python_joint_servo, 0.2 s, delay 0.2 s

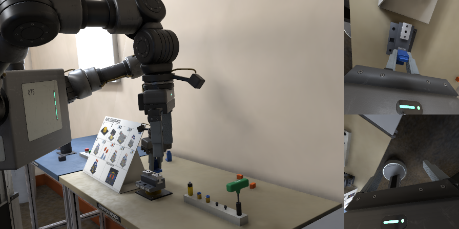R joints 125 30 -117 88 -84 30 142, 561 -293 332, 0 0 -100, 0 -100 0, 110. L joints 109 28 -128 120 -67 9 -50, 413 275 116, -16 16 -97, 71 70 0, 24. Torso joints 765. Base. Camera 704 -1038 500, -16 98 -14, 99 15 -7
right.servo_j([2.179, 0.529, -2.036, 1.530, -1.466, 0.521, 2.477])
right.gripper.move(0.110)
left.servo_j([1.896, 0.497, -2.238, 2.099, -1.171, 0.158, -0.868])
left.gripper.move(0.024)
torso.move(0.765)
base.move(0.000, 0.000, 0.000)

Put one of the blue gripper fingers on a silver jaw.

right.servo_j([2.178, 0.529, -2.037, 1.529, -1.466, 0.521, 2.476])
left.servo_j([1.879, 0.508, -2.242, 2.099, -1.161, 0.132, -0.870])
left.gripper.move(0.000)
